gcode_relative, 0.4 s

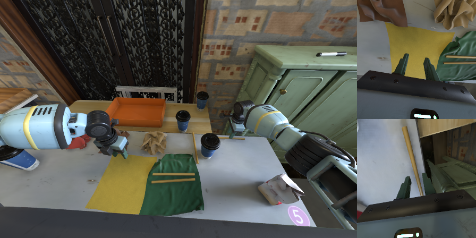R 628 -290 47, -1 1 -100, 100 0 -1, 30. L 414 284 130, 0 0 -100, -13 -99 0, 40. Base. Head 3 45. Camera 161 4 630, 71 4 -71, 5 -100 0

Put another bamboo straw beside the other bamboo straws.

T1 G91 G1 X-0.1 Y-0.5 Z-10.2
